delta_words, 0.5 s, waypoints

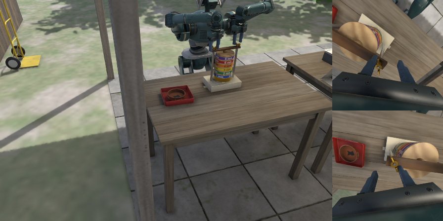R 305 701 1665, -1 100 1, 79 0 61, 56. L 483 701 1770, 0 100 0, 79 0 62, 57. Base. Camera 1014, -1 59 81, 100 2 0

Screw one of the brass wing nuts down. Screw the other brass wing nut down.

R left 38 near 3 cw 3 close 1 L right 39 down 1 away 3 cw 2 close 1 B500500500
